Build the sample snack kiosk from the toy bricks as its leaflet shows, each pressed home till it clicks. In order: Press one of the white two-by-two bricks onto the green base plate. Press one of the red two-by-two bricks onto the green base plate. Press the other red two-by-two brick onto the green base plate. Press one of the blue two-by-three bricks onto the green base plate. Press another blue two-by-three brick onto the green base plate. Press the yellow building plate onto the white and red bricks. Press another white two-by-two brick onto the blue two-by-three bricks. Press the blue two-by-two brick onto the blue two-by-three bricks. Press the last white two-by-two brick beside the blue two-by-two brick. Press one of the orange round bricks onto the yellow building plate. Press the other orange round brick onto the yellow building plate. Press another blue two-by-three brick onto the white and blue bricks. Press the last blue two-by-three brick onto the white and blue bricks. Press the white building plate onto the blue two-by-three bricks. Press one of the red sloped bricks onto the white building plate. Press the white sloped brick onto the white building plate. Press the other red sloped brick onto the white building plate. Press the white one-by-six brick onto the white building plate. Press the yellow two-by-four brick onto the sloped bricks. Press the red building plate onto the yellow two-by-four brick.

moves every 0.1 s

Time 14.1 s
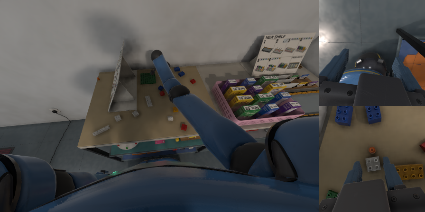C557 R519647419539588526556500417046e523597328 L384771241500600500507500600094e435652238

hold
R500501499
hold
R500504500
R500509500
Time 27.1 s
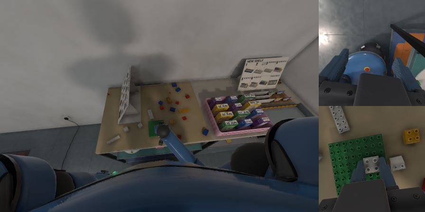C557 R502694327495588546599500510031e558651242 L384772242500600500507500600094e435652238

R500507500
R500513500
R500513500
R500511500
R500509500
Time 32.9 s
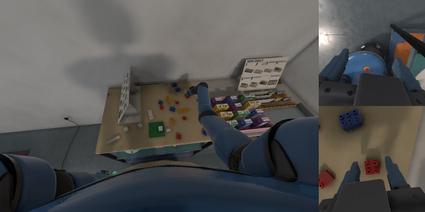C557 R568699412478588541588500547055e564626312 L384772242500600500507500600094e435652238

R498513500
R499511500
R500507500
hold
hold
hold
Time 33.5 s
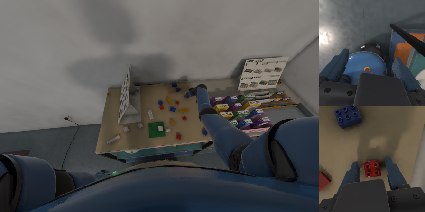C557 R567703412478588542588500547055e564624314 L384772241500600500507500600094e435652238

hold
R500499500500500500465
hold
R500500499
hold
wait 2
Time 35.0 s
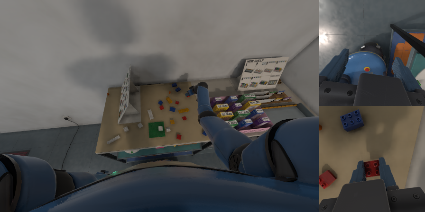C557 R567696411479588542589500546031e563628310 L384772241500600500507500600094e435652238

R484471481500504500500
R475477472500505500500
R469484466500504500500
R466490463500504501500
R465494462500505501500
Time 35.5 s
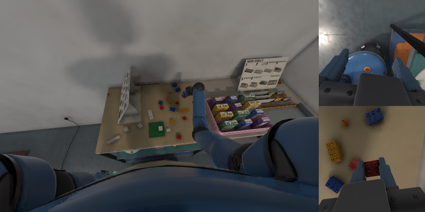C557 R555685398482588543592499540031e556642292 L384772242500600500507500600094e435652238

R465496462500505500500
R465497462499505500500
R465498461499505501500
R465498462500505501500
R465499462500506500500
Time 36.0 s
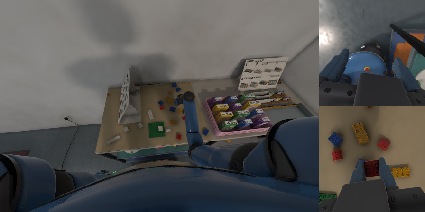C557 R534682375486588545596500529031e549649271 L384772242500600500507500600094e435652238

R465500462500506500500
R465501462500505500500
R466503462500505500500
R466504462499505501500
R466506462499504501500
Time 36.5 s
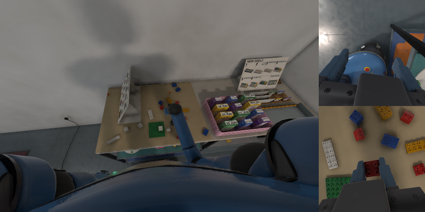C557 R515683354492588546598499519031e549652255 L384772242500600500507500600094e435652238

R467508463500504500500
R470514467500504500500
R475520473500504501500
R485523483500503501500
R493520493500502500500
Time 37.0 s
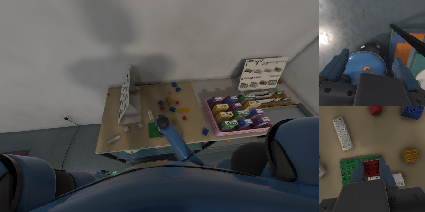C557 R501692339495588547599499511031e552652248 L384772242500600500507500600094e435652239

R498512498499501500500
hold
hold
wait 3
R500499500
hold
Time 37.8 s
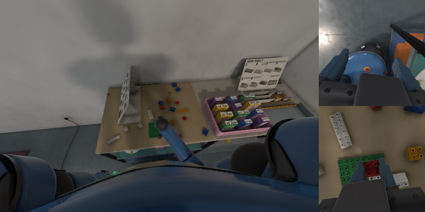C557 R500694338495588547599500510031e552652248 L384772242500600500507500600094e435652238

hold
hold
R500502500
R500506500
R500508500
R500509499
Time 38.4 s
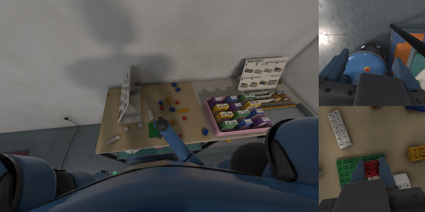C557 R500697338496588547599500510031e552652248 L384772242500600500507500600094e435652238

R500509499
R500507499
R500505498
R500504498
R500503499
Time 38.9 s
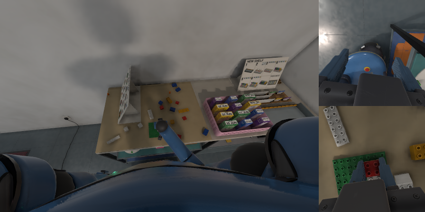C557 R500701337496588547599499510031e553652248 L384772242500600500507500600094e435652238

R500502500
R500505500
R500508500
R500511500499500500500
R501514500498500500500
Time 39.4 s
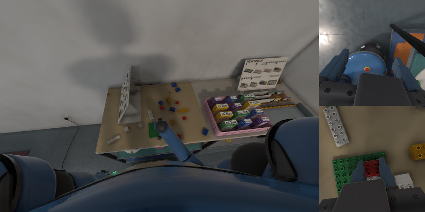C557 R500701338496588547599499510031e552652249 L384772242500600500507500600094e435652240

R501515500
hold
hold
R500505500499500500515
R500501500500500500514
R500499499
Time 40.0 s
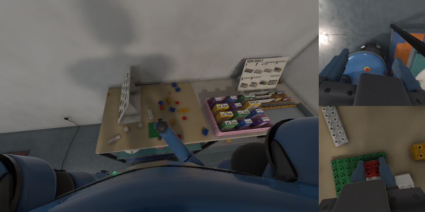C557 R500702337496588547599499510036e553652247 L384772242500600500507500600094e435652239

hold
hold
hold
hold
R500500501
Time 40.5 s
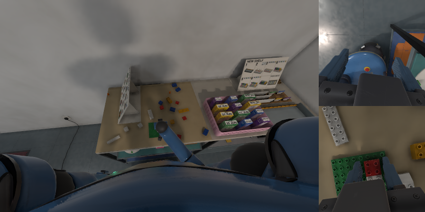C557 R500702337496588547599499510045e553652247 L384772242500600500507500600094e435652239

hold
hold
hold
R500492499500500500510
R502483498499501500500
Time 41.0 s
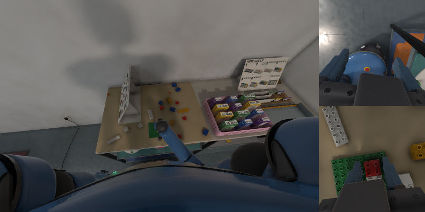C557 R500700337496588547599499510045e553652247 L384772242500600500507500600094e435652238

R508479494496504500500
R517480489492506500500
R527485481489508500500
R535490475488510500500
R537494473487511500500
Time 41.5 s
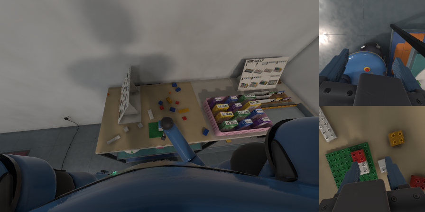C557 R512691329500594534600500498055e555652244 L384772241500600500507500600094e435652238

R537497474486511500500
R537500474486511501500
R536502474487511502500
R535507474488511502500
R532511477489510502500
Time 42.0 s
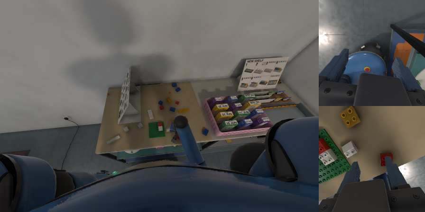C557 R529691316502599512598501480055e556651236 L384772241500600500507500600094e435652238

R522514485491507501500
R511515492494504501500
R503510497
R500503499499501500500
R500500500
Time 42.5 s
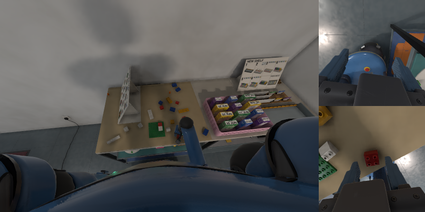C557 R537697310500600500596500471055e555650233 L384772241500600500507500600094e435652238

hold
R500501500
R500508501
R500515501
R500517501
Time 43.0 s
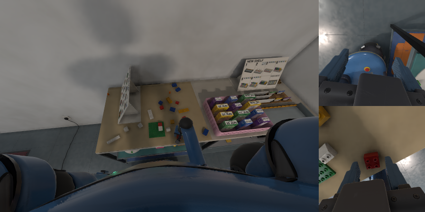C557 R537700311500600500595500470055e555650233 L384772242500600500507500600094e435652239

R500515500
R500508499
hold
R500500500
hold
R500500500500500500465
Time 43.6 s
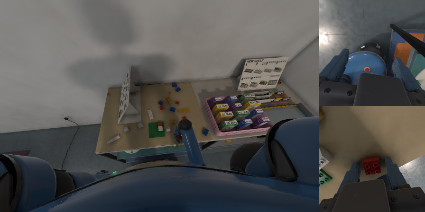C557 R537705311500600500595500470055e555650233 L384772242500600500507500600094e435652239

hold
hold
hold
hold
hold
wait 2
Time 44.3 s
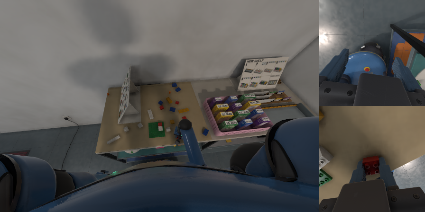C557 R537705311500600500595500470031e555650233 L384772242500600500507500600094e435652238

R500491500
R499481500
R496475501500497500500
R490474502500495500500
R475479506500492500500
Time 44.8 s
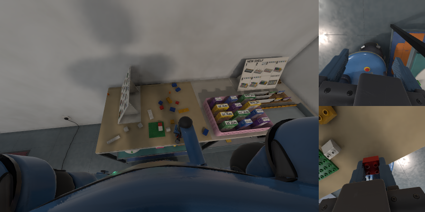C557 R535695311500600500597500474031e555651235 L384772242500600500507500600094e435652239

R461487509500488500500
R453493511499485500500
R451497511499484500500
R452501511500485501500
R457505510500487501500
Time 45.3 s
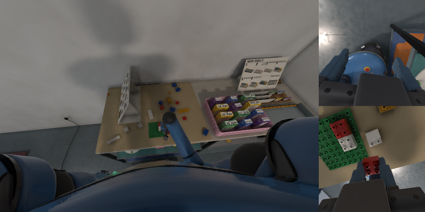C557 R511691316501600500600499500031e551652250 L384772241500600500507500600094e435651238

R471510507500490501500
R485513503500494501500
R494509501500497501500
hold
hold
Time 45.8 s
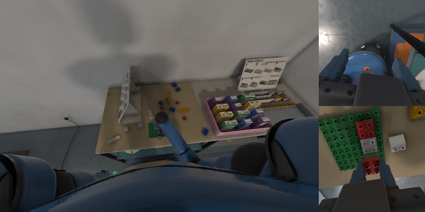C557 R502696319500600500599500510031e548652255 L384772242500600500507500600094e435652238

R501503500
R500506500
R500509500
R500510500
R500509501
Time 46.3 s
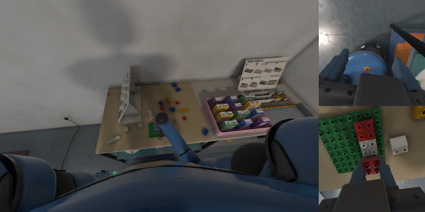C557 R502699319500600500599500510031e548652254 L384772242500600500507500600094e435652238

R500507502
R500505502
R500504501
hold
R500502500
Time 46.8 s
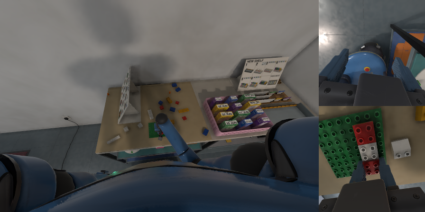C557 R502702319500600500599500510031e548652254 L384772242500600500507500600094e435652238

R500504500
R500506500500500499500
R500509500
R500510500
R500509500499500500500
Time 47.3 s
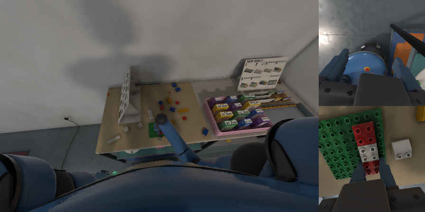C557 R502703320500600500599500510031e547652255 L384772242500600500507500600094e435652239

hold
hold
R501505500500500500514
R501501500
R501500500
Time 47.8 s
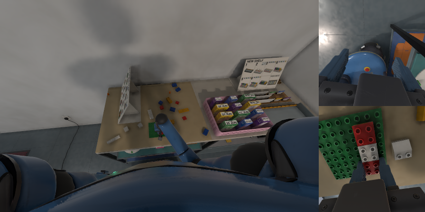C557 R502703320500600500599500510031e548652254 L384772242500600500507500600094e435652239

hold
hold
hold
hold
hold
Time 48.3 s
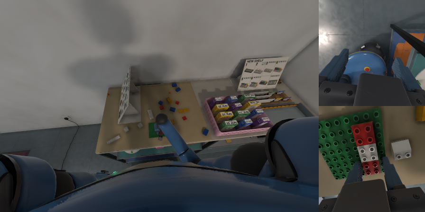C557 R502703320500600500599500510045e548652254 L384772242500600500507500600094e435652239

R500491500500499500526
R503481500501497500500
R513477500501493500500
R526478499501490500500
R539483499500488500500
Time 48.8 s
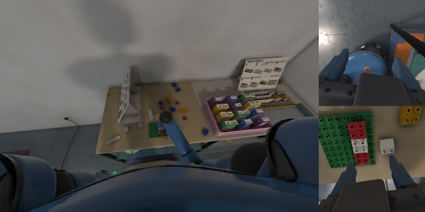C557 R510693319499600502597500522071e550652252 L384772242500600500507500600094e435652238

R549490500499487499500
R553496500499487499500
R554499500499486499500
R554500500499486499500
R554500500498485498500
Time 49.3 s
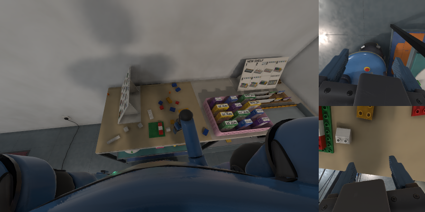C557 R539691319500600499588501547071e552652243 L384772242500600500507500600094e435652238

R554501500497485497500
R555502500497485497500
R555502501497486497500
R555502501497486496500
R556502500496487495500
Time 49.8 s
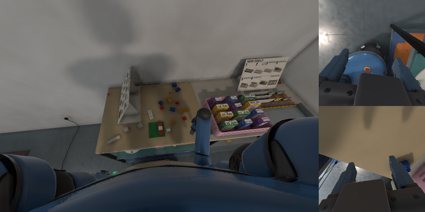C557 R569692319505600494572500569071e550652246 L384772242500600500507500600094e435652238

R555503500496488494500
R552506501495489493500
R546508502493490491500
R532509502494492491500
R517509501496495493500
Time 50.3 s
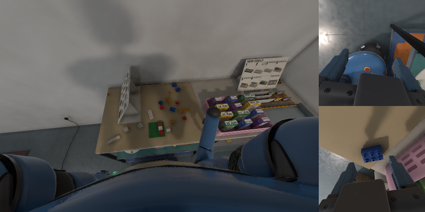C557 R591696319519597486559500581071e552652253 L384772241500600500507500600094e435652238

R506506500498498496500
R501502500499499498500
hold
hold
hold
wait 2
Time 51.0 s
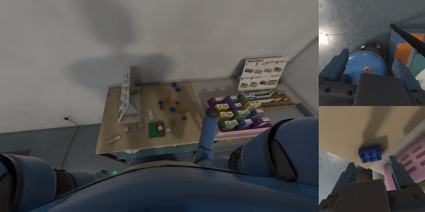C557 R592697320521597485558500582071e552652254 L384772242500600500507500600094e435652238

R500500500
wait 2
R500507500
R500514500500499500500
R499516500
R499514500
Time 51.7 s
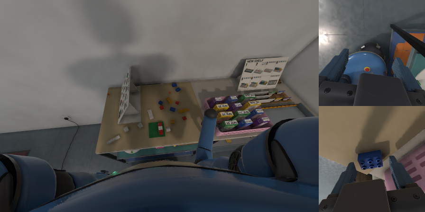C557 R592703320522597485557500582071e552652253 L384772242500600500507500600094e435652238

R500508500
hold
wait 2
R500500499
hold
hold
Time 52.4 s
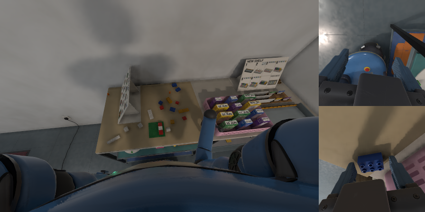C557 R592704320522597485557500582071e552652253 L384772242500600500507500600094e435652238

hold
R500500499500500500465
hold
hold
R500499500
hold
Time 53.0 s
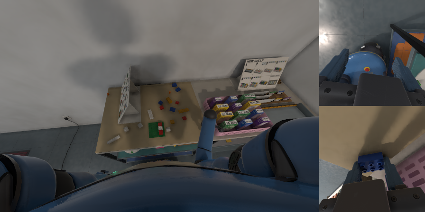C557 R592704319522597485557500582047e552652253 L384772242500600500507500600094e435652238

hold
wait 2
R500491500
R500482499
R497481499502503502500
R491484499503507504500
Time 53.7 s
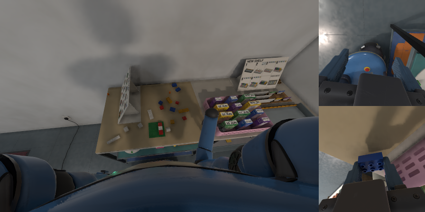C557 R592699319521597486557499582047e552652253 L384772242500600500507500600094e435652238

R479487500505514507500
R465489502507521508500
R452492504508526507500
R444495506507529506500
R442497506505531504500
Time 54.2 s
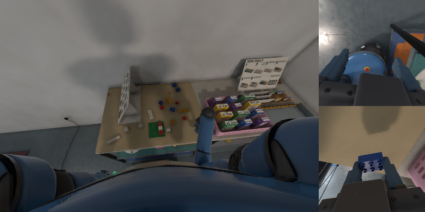C557 R571693321505600494586499551047e551652248 L384772242500600500507500600094e435652238

R443498507503532503500
R446499506502532502500
R448500506502533501500
R450500506501533501500
R451499506500532501500
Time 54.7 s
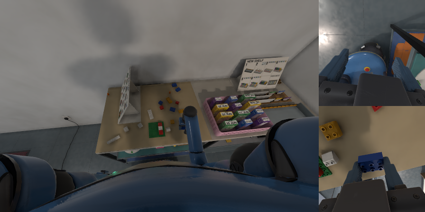C557 R542692324501600496600499492047e551652249 L384772242500600500507500600094e435652238

R452498507499532501500
R452498506499532502500
R451498506498532502500
R450498507498532503500
R447498507497532503500
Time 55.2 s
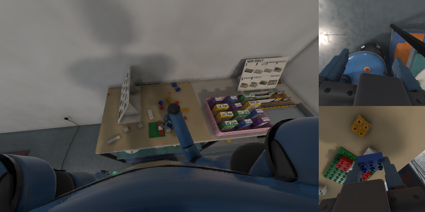C557 R516691327496600494578500437047e547651259 L384772242500600500507500600094e435652238

R445499507497532504500
R445501507497532505500
R447503506497531507500
R457506505498529508500
R469510504498525509500
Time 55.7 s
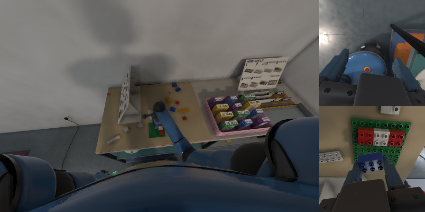C557 R488692331483598494531500405047e540650267 L384772241500600500507500600094e435652238

R483511502498519508500
R493509501499513506500
hold
R500502500501502501500
hold
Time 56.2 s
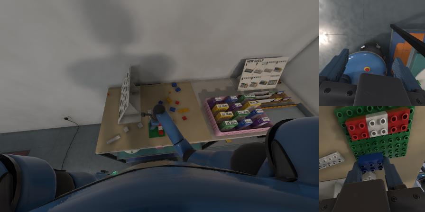C557 R484696331474596497510500401047e541650266 L384772242500600500507500600094e435652238

R500500500500500500500
hold
R500500501
R499501502
R499503502
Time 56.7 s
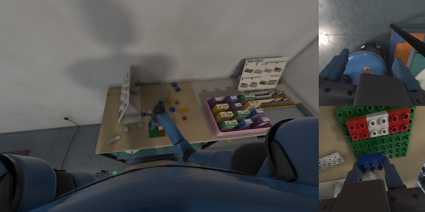C557 R483696332474596497510500401047e541650266 L384772242500600500507500600094e435652238

R500504501
R500505500
R500505499
R500506499
R500506500
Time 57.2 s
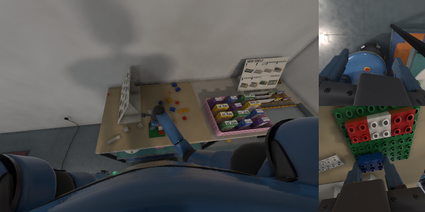C557 R483699332474596497510500401047e541650266 L384772242500600500507500600094e435652238

R500505500
R500503500
R500503500
R500503500
R500504500
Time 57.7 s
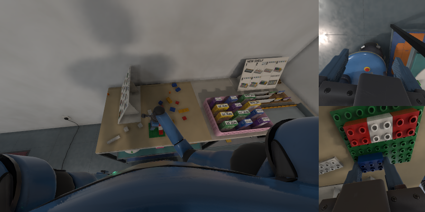C557 R483701332474596497510500401047e541650266 L384772242500600500507500600094e435652239

R500507500499500499500
R500510500
R500512500
R500510500
hold
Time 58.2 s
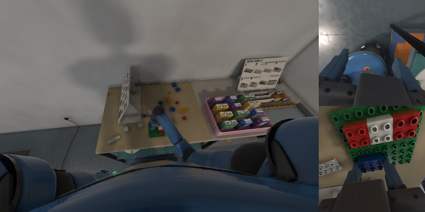C557 R483702333474597497510499401047e540650267 L384772242500600500507500600094e435652239

hold
R500505500499500500514
R500500500500500500500
R500499500
hold
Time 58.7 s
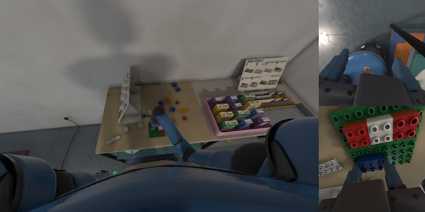C557 R483702331474597497510499401047e541650266 L384772241500600500507500600094e435651238

hold
hold
hold
hold
hold
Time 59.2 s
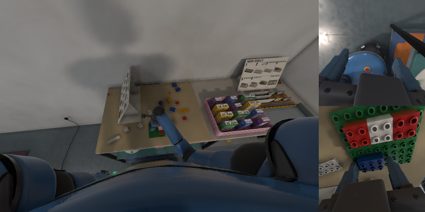C557 R483702332474597497510499401061e541650266 L384772242500600500507500600094e435652239

hold
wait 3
R500500501
hold
hold
hold
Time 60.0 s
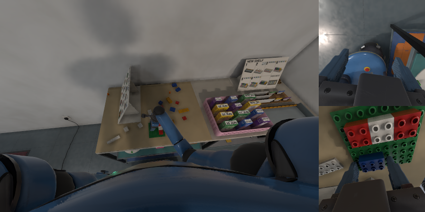C557 R483702332474597497510499401061e541650266 L384772241500600500507500600094e435652238

R500490500500500500494
R501480502
R506474507500503498500
R514473513500506496500
R525478522500507496500
